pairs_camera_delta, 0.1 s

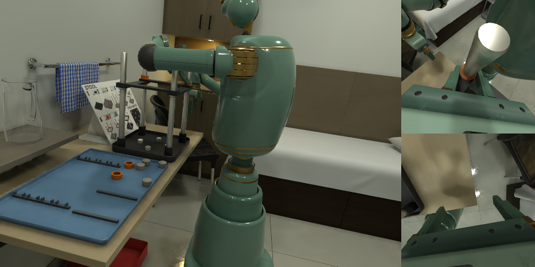R -50 -143 1576, -12 95 29, 19 -27 95, 110. L -67 -254 1290, 55 71 44, 31 31 -90, 36. Base. Camera 1231, 11 -95 -29

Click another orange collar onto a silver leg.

R: position x=+0 y=+0 z=+0 | L: position x=+0 y=-2 z=+0 rotation rx=+0.1 ry=+0.8 rz=+0.5 grip=-10 | base forward=+0 left=+0 turn_left=+0.0
